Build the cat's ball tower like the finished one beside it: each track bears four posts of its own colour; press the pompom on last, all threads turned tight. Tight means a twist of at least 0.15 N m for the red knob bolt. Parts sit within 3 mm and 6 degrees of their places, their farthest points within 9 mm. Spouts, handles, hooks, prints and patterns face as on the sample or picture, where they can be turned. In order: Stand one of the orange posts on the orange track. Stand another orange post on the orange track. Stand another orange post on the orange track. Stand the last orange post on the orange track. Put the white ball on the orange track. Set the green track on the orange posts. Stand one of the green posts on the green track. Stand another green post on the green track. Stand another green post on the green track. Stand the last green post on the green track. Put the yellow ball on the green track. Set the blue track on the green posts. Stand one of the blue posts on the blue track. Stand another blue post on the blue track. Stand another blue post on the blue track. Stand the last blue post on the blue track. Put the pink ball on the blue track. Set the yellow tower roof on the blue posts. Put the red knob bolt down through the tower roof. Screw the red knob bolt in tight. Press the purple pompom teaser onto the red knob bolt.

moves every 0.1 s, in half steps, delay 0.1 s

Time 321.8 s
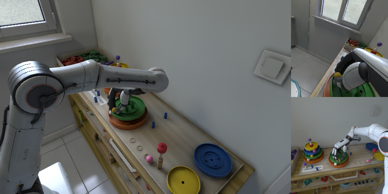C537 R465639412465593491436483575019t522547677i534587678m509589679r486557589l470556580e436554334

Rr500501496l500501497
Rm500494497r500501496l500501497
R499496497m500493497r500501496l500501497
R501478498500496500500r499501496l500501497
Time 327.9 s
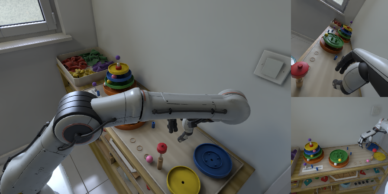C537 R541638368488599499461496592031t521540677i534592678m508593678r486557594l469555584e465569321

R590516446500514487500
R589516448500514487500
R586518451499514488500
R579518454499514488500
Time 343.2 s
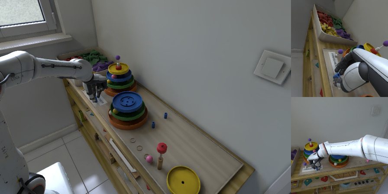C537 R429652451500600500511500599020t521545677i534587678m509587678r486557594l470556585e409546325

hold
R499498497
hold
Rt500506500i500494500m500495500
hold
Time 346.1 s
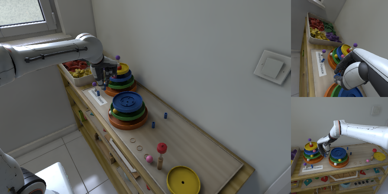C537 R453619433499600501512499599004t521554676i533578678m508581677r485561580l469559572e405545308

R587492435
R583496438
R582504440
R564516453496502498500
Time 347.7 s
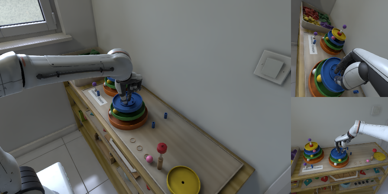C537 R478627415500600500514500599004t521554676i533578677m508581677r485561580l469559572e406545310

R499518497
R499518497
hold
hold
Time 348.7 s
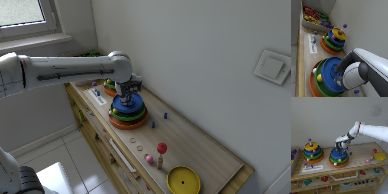C537 R479628415500600500513500599007t521551676i533579678m508581677r485561580l469559572e406545310

R504454497t500498500i500503500m500503500
R522442489t500495500i500505500m500504500r500499502l501498503
R542446477i500505500r500497509l501497505
R565478467r500499507l501498507
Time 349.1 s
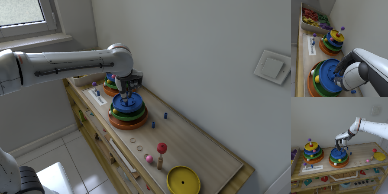C537 R482619414501600500513500599016t521548676i533584678m508586677r486560582l469558574e407545310

R580512461500498500500i500502500r500499504
R587534460r500500503l500500502
R587540460500498500500r500500503l500500502
R579552463r500500503l500500502
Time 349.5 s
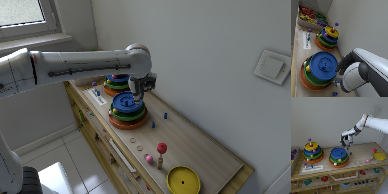C537 R496620407500600500512500599019t521546676i533587678m508587677r486558588l469556580e413545314

R569562464r500500503l501500502
R547572475l501500502
R528576486r500499502l501500502
R511568492r500499502l501499502
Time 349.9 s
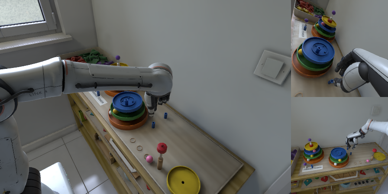C537 R512636400499600501512499599019t521546676i533587678m508587677r486558592l469556583e425547320

R502548496
R498526499
R498506499
hold
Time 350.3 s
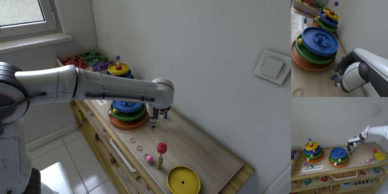C537 R513645399500600500512500599019t521546676i533587678m508587677r486557594l470555585e427548320

R496498498500498500500
hold
hold
R502514501
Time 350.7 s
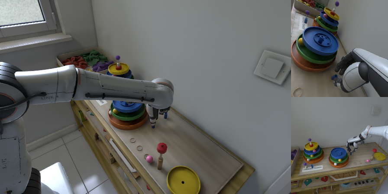C537 R512645399500600500511500599019t521546676i533587678m508587677r486557594l470555585e427548320

R501530503
R499534502
R499526502
R498512499
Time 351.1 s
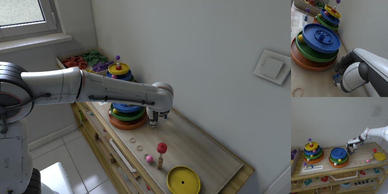C537 R513651400500600500511500599019t521546676i533587678m508587677r486557594l470555585e429549322

hold
R499498497
hold
Rt500502500i500498500m500499500
Rt500505500i500496500m500496500
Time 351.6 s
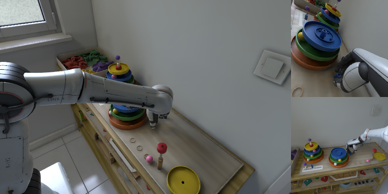C537 R513652400500600500511500599019t521547676i533587678m508587677r486557594l470555585e429549322

hold
Rt500504500i500496500m500496500
Rt500504500i500496500m500496500
Rt500504500i500496500
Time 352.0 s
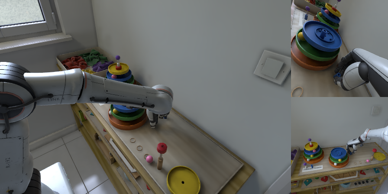C537 R513652400500600500511500599009t521552677i534581678m508582678r486557594l470555585e429549322

Rt500499500i500496500m500501500
Rt500503499i500499500m500499500
Rt501510497i499497499m500496499r500500497l500501498
Rt501514496i499496498m500494498r500500496l501500496
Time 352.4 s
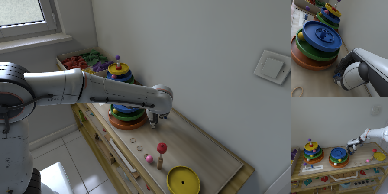C537 R513652400500600500511500599006t521553677i534580678m509581678r486557593l470556584e429549322

Ri499495498r500500496l501501496
Ri499494498m500494497r500500496l501501496
Rr500500496l501501496
Rr500501496
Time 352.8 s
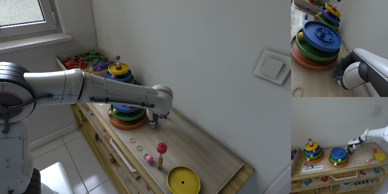C537 R513652400500600500511500599005t522554676i534579678m509581678r486557587l470557578e429549322

Rr500501496l500501497
R498496499
R498478499r500501496l500501497
R500454500
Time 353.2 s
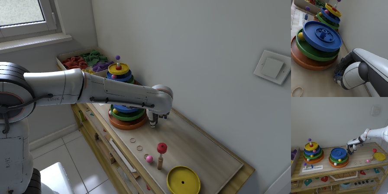C537 R513650400500600500511500599005t522554676i534579678m509581678r486558583l470558575e429549322

R500430500t501512496m500494497r499501497l500501497
R498416499r499502498
R489404503l500501499
R479408514500502500500t501513496i498493498m499493497r500502499
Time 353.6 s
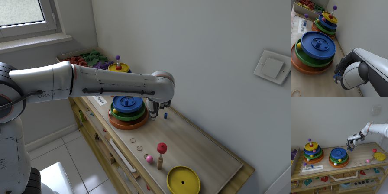C537 R512636400500600501511499599005t522554676i534579678m509581678r486560580l469559572e425548320

R459422530t501515495i498493497m499492497
R441438543t502516495i498492497
R429458553
R424476557500502500500m500492496
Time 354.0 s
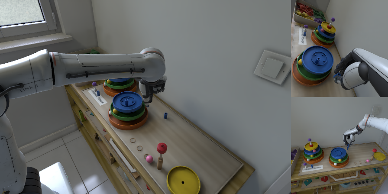C537 R501620409501600500512500599004t522555676i534579678m509581678r486561580l469560572e417546317

R424492557
R432502550
R455518533
R475528516
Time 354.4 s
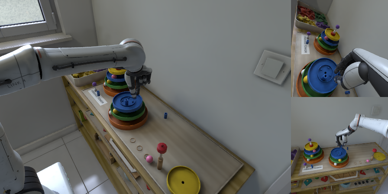C537 R487620420501600499513500599004t522554676i534579678m509581677r486561580l469560572e412545316

R492522502
Rt501513495i499493497m499493497
Rt500511497i499494498m500494498
hold
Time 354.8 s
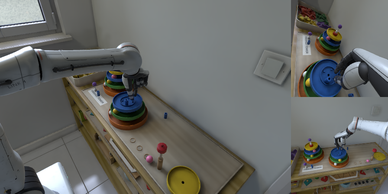C537 R486623420501600500513500599004t522554676i534579678m509581678r486561580l469560572e412545316

R501500498
R501504498
R501510498
R501514498
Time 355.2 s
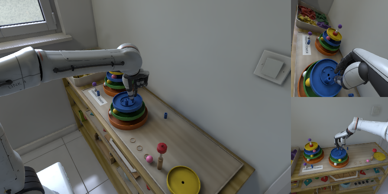C537 R486625420500600500513500599005t522554677i534579678m509581678r486561580l469560572e413545316

R499514497
R499514497
R499516497t501512496m499493497
R499518497t501514495m499492496
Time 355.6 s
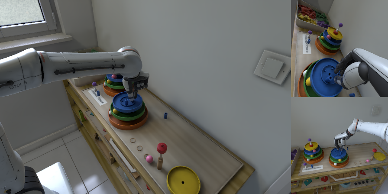C537 R486627421501600500513499599005t522554677i534579678m509581678r486561580l469560572e413545316

R499518497t501516494i498493497
R499514497i498492497m500492496
R499512497499500502500
hold
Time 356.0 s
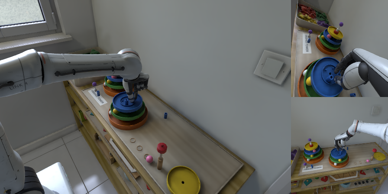C537 R486628420500600501513499599004t522554676i534579677m509580677r486561580l469560572e413545317

hold
R499508497t501508498i499496499m500496499
R500504500t500501500i499500500m500499500
R499500502t500499500i500501500m500501500
R499494502t500499500i500502500m500502500
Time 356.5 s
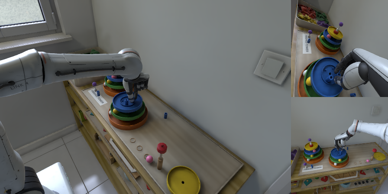C537 R486628421500600500513500599007t522552677i534580678m509581677r486561580l469560572e413545317

R500476500t500499500i500502500m500503500
R504456497t500499500i500503500m500503500
R525448495500502500500t500495499i500505500m500504500r500500504l501498504
R548456494r500498505l500498504
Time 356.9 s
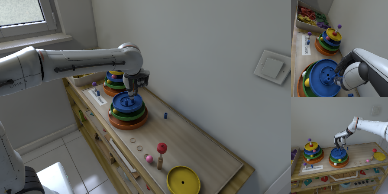C537 R488620421500600500514500599014t522549677i534584678m509585677r486561581l469559573e414545317

R570494492500502500500i500503500r500497509l501497508
R583530490500502500500t500499500r500498507l500499505
R588552488500502500500m500501501r500500505l500500504
R588554488500504500500r500500503l500500502
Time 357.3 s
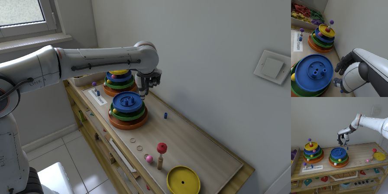C537 R503623419499600500515500599019t521546676i534587678m509587677r486558590l469556580e420547321

R585554489501504498500r500500503l501500502
R584554488l501500502
R578552490501502498500r500499502l501500502
R570552492501504498500l500499502
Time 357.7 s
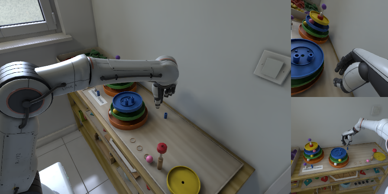C537 R523636417499600500517500599020t522546676i534587678m509588678r486558593l470556583e437553329

R545548497l500499501
R520540497
R505524498
hold
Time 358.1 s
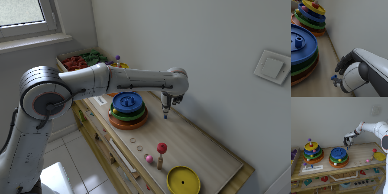C537 R530645416499600500518500598020t522546676i534587678m509588678r486557594l469555584e443556332

R498498499
hold
R498502499
R499514502
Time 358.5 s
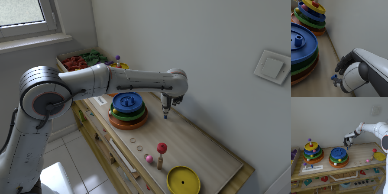C537 R530645417500600500518500598020t522546676i534587678m509588678r486557594l469555584e443556331

R501528503
R501532503
R500524500
R498512499
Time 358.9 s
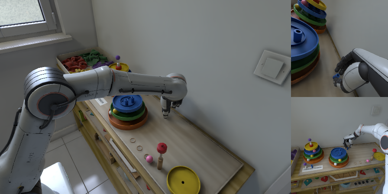C537 R530651417500600500518500598020t522546676i534587678m509588678r486557594l469555584e444557333

hold
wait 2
R499498497
Rt500501501i500498501m500497500
Rt500503501i500496501m500494500
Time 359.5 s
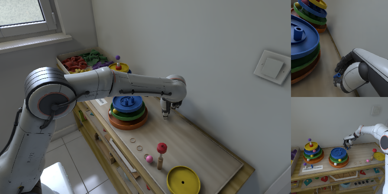C537 R530652417500600500518500598019t522546676i534586678m509587678r486557594l469555584e444557333

Rt500504500i500495500m500494500
Rt500506500i500493500m500494500
Rt500505500i500494500m500494500
Rt500500499i500493499m500499499
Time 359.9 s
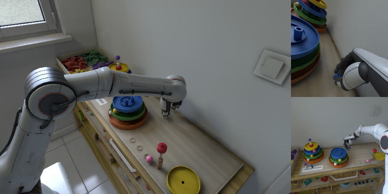C537 R530652417500600500518500598009t522550677i534579679m509580679r486557594l469555584e444557333

Rt500505498i499497499m500497498
Rt501513496i499496498m499494497r500501497l501500497
Rt501516496i499496498m499493497r500500496l501501496
Rt501514496i499495498r500500496
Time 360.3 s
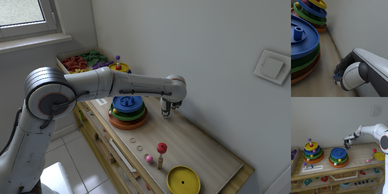C537 R530652417500600500518500598005t522552676i534577678m509580678r486557591l470556582e444557333

Rr500500496l501501496
Rr500500496
Rt500511496r500500496l500501497
Rm500492497r499501496l500501497
